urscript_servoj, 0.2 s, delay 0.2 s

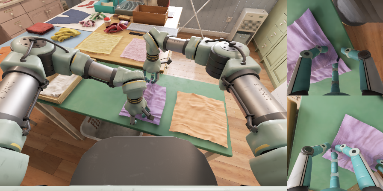R joints 88 9 -97 62 -119 99 40, 601 -42 52, 0 0 -100, -96 30 0, 12, tips 0 -24 147, 8 3 146, -9 3 146. L joints 91 17 -110 116 -123 85 -122, 390 32 16, 1 -1 -100, -96 30 -1, 40, tips 0 26 146, 26 -15 147, -25 -14 147. Torso joints 322. Base. Head 0 52. Camera 102 0 550, 62 0 -79, 0 -100 0
servoj([1.5306, 0.1534, -1.6951, 1.0735, -2.0778, 1.7253, 0.6936]) # right
rq_move(234) # right
set_thumb([0.000, -0.024, 0.147]) # right
set_index([0.008, 0.003, 0.146]) # right
set_middle([-0.009, 0.003, 0.146]) # right
servoj([1.5969, 0.3021, -1.9210, 2.0202, -2.1416, 1.4753, -2.1289]) # left
rq_move(183) # left
set_thumb([0.000, 0.026, 0.146]) # left
set_index([0.026, -0.015, 0.147]) # left
set_middle([-0.025, -0.014, 0.147]) # left
set_torso([0.322])
set_base([0.000, 0.000, 0.0000])
set_head([0.0005, 0.9003])

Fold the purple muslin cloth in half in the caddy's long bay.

rq_move(255) # right
set_index([0.004, 0.002, 0.144]) # right
set_middle([-0.003, 0.002, 0.144]) # right
servoj([1.5916, 0.2823, -1.9202, 1.9998, -2.1342, 1.4778, -2.1326]) # left
rq_move(197) # left
set_thumb([0.000, 0.024, 0.146]) # left
set_index([0.022, -0.013, 0.147]) # left
set_middle([-0.021, -0.012, 0.146]) # left
set_base([0.000, 0.000, -0.0001])
